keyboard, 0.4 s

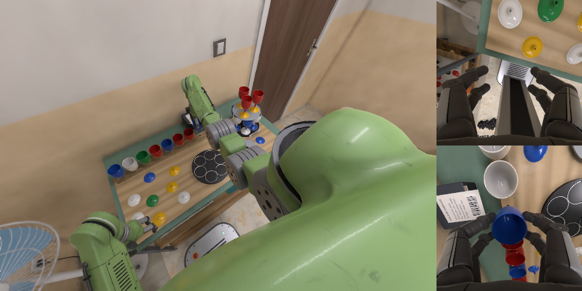R -122 643 613, 0 100 0, 47 0 -88, 43, tips 19 -29 146, 18 30 146, -18 29 146, -18 -30 146. L -295 662 30, 0 100 0, 64 0 77, 72, tips 18 44 147, 18 -44 147, -18 -44 147, -18 44 147. Base. Camera 1616, 0 82 57, 100 0 0

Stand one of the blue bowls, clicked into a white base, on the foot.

R> a1 r32 s75 x15 L> x1
